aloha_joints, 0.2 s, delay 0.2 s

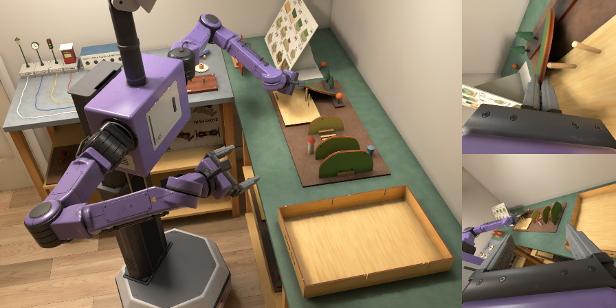R joints 137 85 58 114 138 59 -47, 479 -212 1225, 32 90 -31, 81 -42 -40, 94. L joints 82 101 72 119 -8 89 -4, 411 616 931, 35 77 -54, -15 -52 -84, 8. Torso joints 770. Base. Camera 832 -1015 2053, -32 67 -67, 92 38 -6
[1.434, 1.758, 1.260, 2.079, -0.148, 1.557, -0.067, 0.08, 2.399, 1.486, 1.015, 1.998, 2.410, 1.034, -0.820, 1.00, 0.770, 0.000, 0.000, 0.000]

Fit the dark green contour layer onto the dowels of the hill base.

[1.445, 1.855, 1.292, 2.206, -0.235, 1.554, -0.115, 0.00, 2.400, 1.489, 1.016, 2.000, 2.408, 1.036, -0.819, 1.00, 0.770, 0.000, 0.000, 0.000]
